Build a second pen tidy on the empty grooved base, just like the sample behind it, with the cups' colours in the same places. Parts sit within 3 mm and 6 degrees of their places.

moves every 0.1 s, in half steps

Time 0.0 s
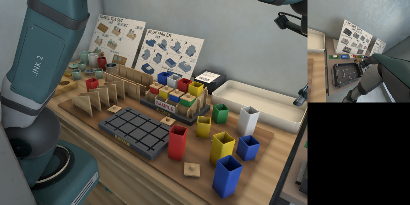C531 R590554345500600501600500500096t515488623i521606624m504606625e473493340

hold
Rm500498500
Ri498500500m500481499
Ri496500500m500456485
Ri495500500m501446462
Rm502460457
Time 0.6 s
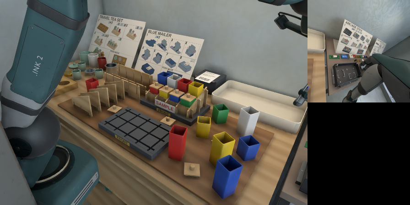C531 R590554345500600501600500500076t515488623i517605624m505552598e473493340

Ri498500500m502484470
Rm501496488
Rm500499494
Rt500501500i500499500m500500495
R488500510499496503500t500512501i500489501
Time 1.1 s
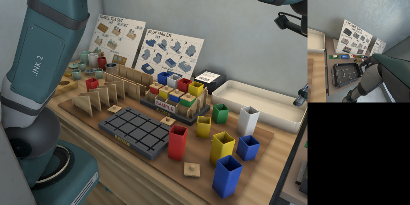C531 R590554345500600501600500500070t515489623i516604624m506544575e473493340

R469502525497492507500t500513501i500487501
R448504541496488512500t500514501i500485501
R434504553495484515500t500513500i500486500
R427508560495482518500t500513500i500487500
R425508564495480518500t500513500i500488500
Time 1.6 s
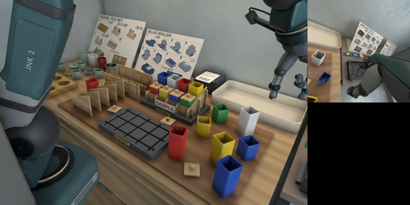C531 R574556357488599496598512513036t515511624i516580625m506544574e465490342

R425506564495480518500t500511500i500488500
R423506565495480518500t500509500i500488500
R424506566495480518500t500509500i500495500
R424506566495480518500t500508500i500495500
R424508566495480518500t500503499i500494499
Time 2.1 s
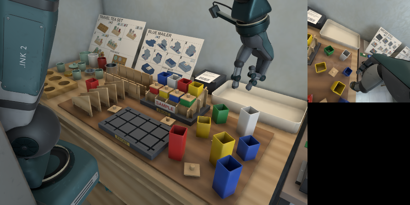C531 R556557371477597489592526528017t515525625i516568625m506544574e457487345

R424508566493478519500t501515496i502481495m500500498
R425506568493478519500t500506499i500494499m500499500
R425508568495480518500t501514497i501490497m500500498
R422508568494480516500t499494502i498510503m500500501
R422508568492480517500
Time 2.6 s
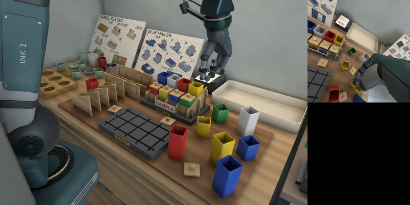C531 R534559388465591477579542545003t515534623i516559624m506544573e452486347

R422508568492480517500m500500502
R423508569492480517500
R422506568491480515500i500502500
R424508566491480515500
R433508558490482514500
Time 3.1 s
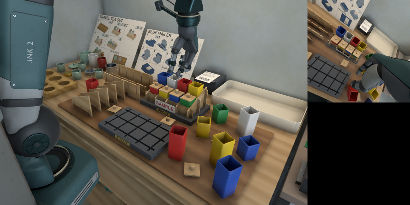C531 R514561404458583463563556554012t515528624i515565626m506544575e451486352

R445506548492486510500
R466502532494492506500
R485500514
hold
R502500499500500500500
hold
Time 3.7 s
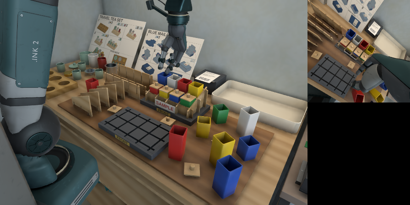C531 R508561410457580458558560555012t515528624i515566626m506544575e451487355

R500500500
R500502500
Re501494502
Re501488502
R500500500e502484503
Re502482503
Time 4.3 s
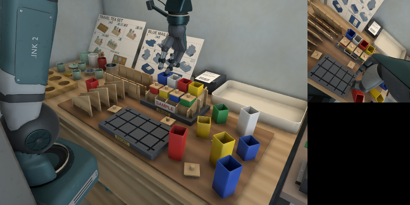C531 R508562410456580458558560555012t515528624i515566626m506544575e451485355

Re504480502
Re505478504
Re505476504
R500502500e506472506
Re506468506
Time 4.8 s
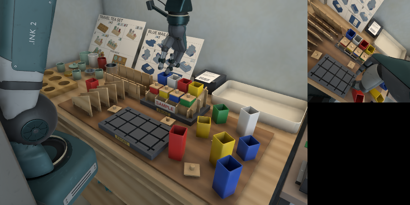C531 R508562410456580458558560555012t515528624i515566626m506544575e453479356

Re507466507
Re507466507
Re510464508
Re511462510
Re511462510
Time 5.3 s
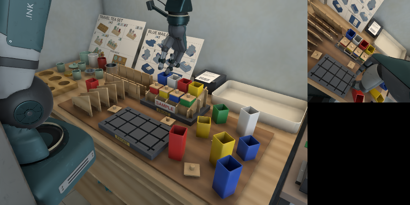C531 R508562410456580458558560555012t515528624i515566626m506544575e455470358

Re511464510
Re512464511
Re512464511
Re513464513
Re513464513
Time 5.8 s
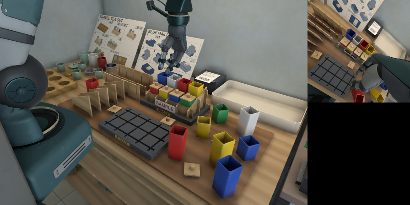C531 R508562410456580458558560555012t515528624i515566626m506544575e459460361

Re516464513
Re516466513
Re516466513
Re516468513
Re516468513
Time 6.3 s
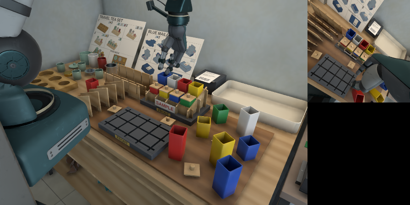C531 R508562410456580458558560555012t515528624i515566626m506544575e463451365

Re517470515
Re517470515
Re517470515
Re517470515
R500498500e518472517
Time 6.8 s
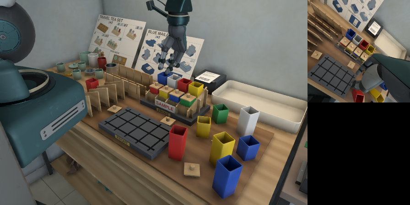C531 R508562410456580458558560555012t515528624i515566626m506544575e467444369

Re518472517
Re518474517
Re516480513
Re512484511
Re510486508
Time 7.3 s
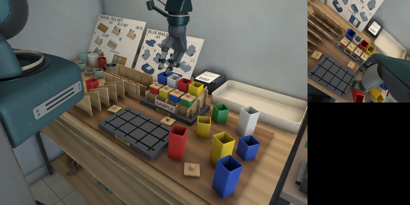C531 R508562410456580458558560555012t515528624i515566626m506544575e472438373

Re507488507
R500498500e506490506
Re505492504
hold
Re504496502
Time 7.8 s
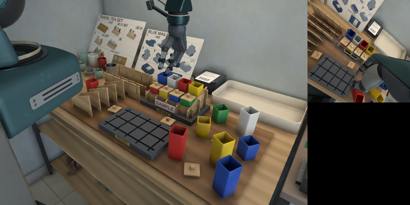C531 R508562410456580458558560555012t515528624i515566626m506544575e474435374

hold
hold
hold
hold
R503516501510510489500
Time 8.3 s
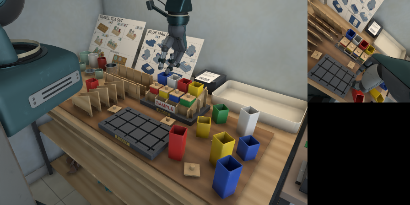C531 R508562410457580459559559555012t515528624i515566626m506544575e474435375

R507536503522522479500
R509560506532532469500
R510582508540538466500
R510598508546540465500
R512606507547538467500
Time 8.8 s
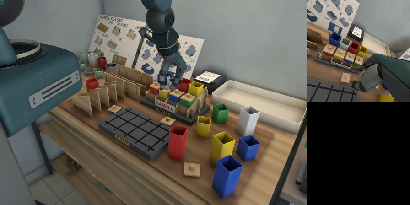C531 R511579413472596494584527548012t515528624i515566626m506544575e478440377

R510608505546532472500
R508604505540526476500
R503586501526516485500
R502562499512508492500
R502534499505502497500
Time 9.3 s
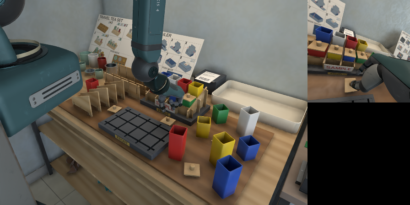C531 R514604415490596525594501534012t515528624i515566626m506544575e493465389

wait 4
R500500500
hold
R502502499
hold
hold
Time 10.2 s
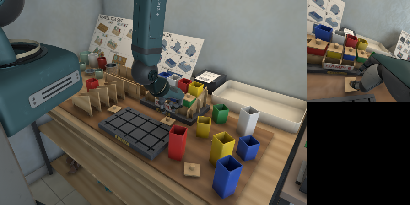C531 R514605415491596526594500534012t515528624i515566626m506544575e494467389

hold
R499514498500502500500
R498530497
R499534498
R500530500500500500500
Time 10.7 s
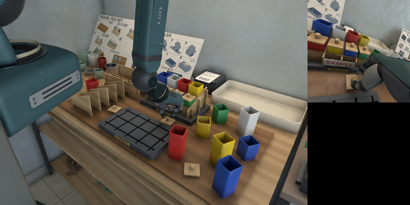C531 R514610415491596526594500534012t515528624i515566626m506544575e495472390

R500522500
R499516498
R500508500
R500504500
hold
hold
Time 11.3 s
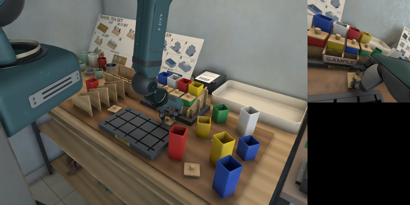C531 R514613415491596526594500534012t515528624i515566626m506544575e496475391

Rt500506500i500494500
hold
Ri500494500
Rt500505500i501494500
Ri501494500
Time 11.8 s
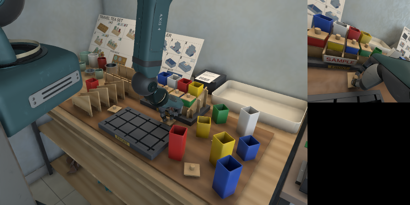C531 R514613415491596526594500534004t515533625i516559626m506544575e496475391

Rt500502499i500497499
Rt501506498i501493497m500500498
Rm500500497
Rt501504499i501496499m500500497
Rm500500497
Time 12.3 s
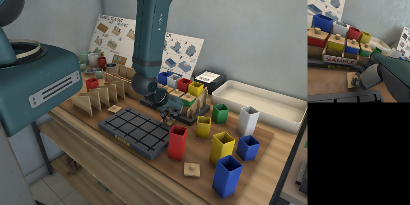C531 R514613415491596526594500534003t515533625i516558626m506544572e496475391

Rt500504499m500500497
Rm500500497
hold
R500498500
R500488500
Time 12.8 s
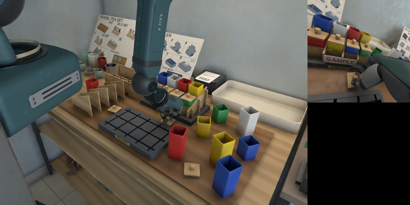C531 R514613415491596526594500534003t515534624i516558626m506544568e496475391

R500474500
R500462500
R499460498
R500474500
hold
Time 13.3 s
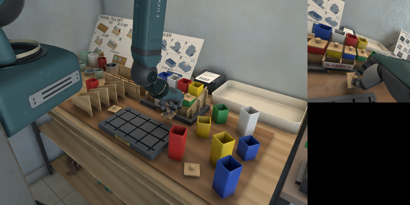C531 R513605414491596526594500533003t515534624i516558626m506544568e494467389

hold
hold
R507482488500504500500
R517464475500508500500
R531454453500516500500
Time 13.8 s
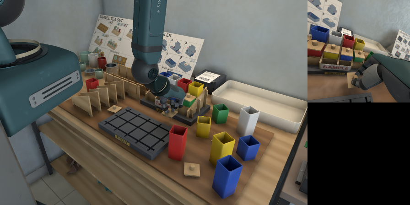C531 R515603413491596526595500532003t515534624i516558626m506544568e494464387

R544456433500522500500
R555464416500526500500
R561476407500528500500
R565500405500528500500t501505498i500495498m500500499
R562524409500528500500t502506498
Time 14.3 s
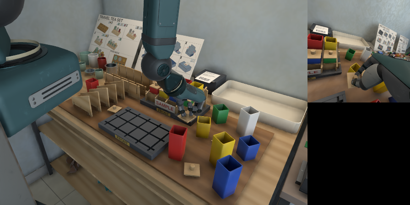C531 R529594392498596528600500508003t515534624i516558626m506544568e500457370

R548552428500522500500t502507498i501494498m500500498
R533570448500514500500i501493498m500500497
R518570469499508498500t501508498
R507556486m500500497
R501532494m500501498
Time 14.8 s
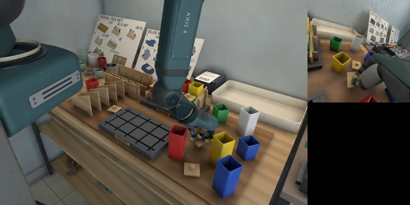C531 R536609380501596528600500496002t516534624i516558626m507544565e510472364

Rt500505499i501495498
Rt500503499i501497499m500500501
Rm500499503
Rm500499503
R500504500i500496499m500500503
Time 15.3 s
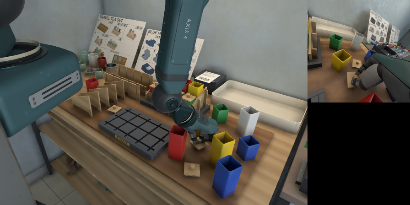C531 R536611380501596528600500496003t516533624i516558626m507544565e511473364

R500510500498500501500
R502512499
R503512501
hold
R498502501500500500500
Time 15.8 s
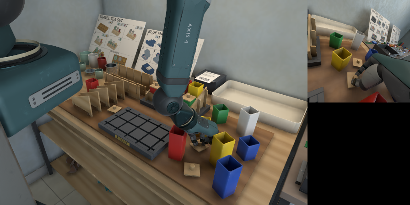C531 R537613380501596527600500496003t516533624i516558626m507544568e511475364

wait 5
Rt500502500i500498500
R500500500t500499500i500499500
Rt500498500i500502500
R500500500t500496500i499504500
hold
hold
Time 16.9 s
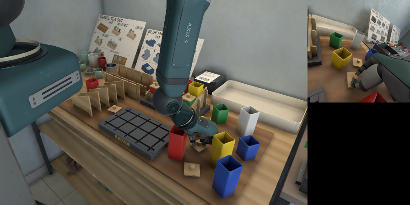C531 R537613380501596527600500496008t515529624i515561626m507545568e511475364

R500486500t500501500i500503500
R500468500t500501500
R500444500i500502500m500500502
R498426501m500499504
R500414500
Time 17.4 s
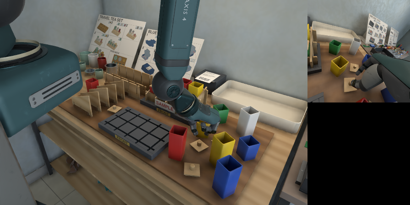C531 R537600380501596527600500496009t515530624i515564626m507544571e507465363

R500410500m500499503
R501410502m500500502
R499414503m500500502
R499426503t500499500
R500442500
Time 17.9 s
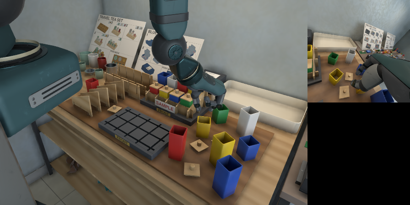C531 R536579380501596527600500496009t515530624i515564626m507543574e493444359

R500466500
hold
hold
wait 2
Ri500501500
Rt514506500i499513501m499500505
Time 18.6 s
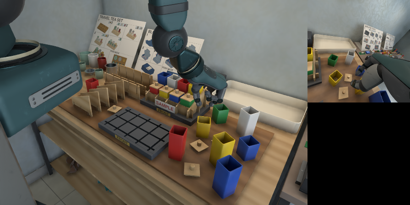C531 R536576380501596527600500496010t515529624i515564626m507543574e490440358

Rt538522492i500538497m498510531
Rt548541477i505561484m496553551
Rt534553462i507558475m497597529
Rt502555457i509535480m500596493
Rt490536470i507514489
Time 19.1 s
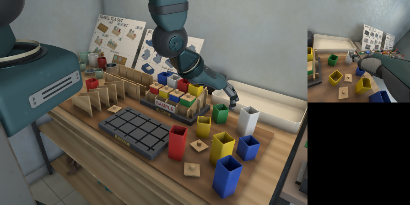C531 R536576380501596527600500496033t570577595i520631608m502618625e490440358

Rt492514489i505507493m502514489
Rt497502499i502496502m501496503
Rt502498501i499473512m500477513
Rt501498503i497452509m500456512
Rt504495504i497454499m500447501
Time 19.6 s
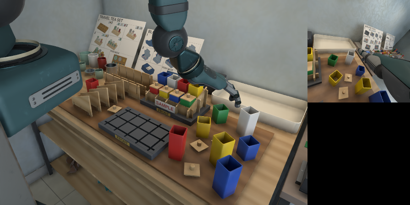C531 R536576380501596527600500496011t561600576i525620612m505633616e490440358

Rt503497503i499471492m500461492
Rt502498502i500488494m500481492
Rt501499501
Rt501499501
R498500504t500499500i499490494m500489494
